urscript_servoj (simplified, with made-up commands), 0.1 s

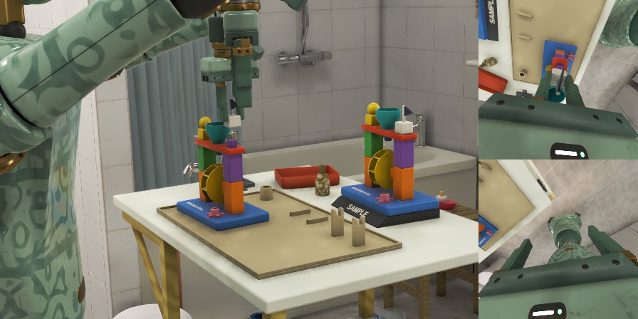R joints 132 10 -90 90 -97 117 -138, 411 14 339, 0 0 -100, 0 -100 0, 110. L joints 115 82 -87 105 147 -136 8, 417 461 239, 1 1 -100, -92 -39 -1, 27. Torso joints 280. Base. Camera 342 -1116 485, 5 98 -21, 100 -6 -4
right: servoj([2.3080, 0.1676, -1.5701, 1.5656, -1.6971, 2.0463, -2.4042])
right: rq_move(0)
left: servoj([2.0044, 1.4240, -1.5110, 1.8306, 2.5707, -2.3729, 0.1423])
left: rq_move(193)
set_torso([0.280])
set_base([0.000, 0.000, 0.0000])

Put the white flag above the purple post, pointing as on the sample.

left: servoj([1.9708, 1.4386, -1.5163, 1.8439, 2.5266, -2.3194, 0.1394])
left: rq_move(255)
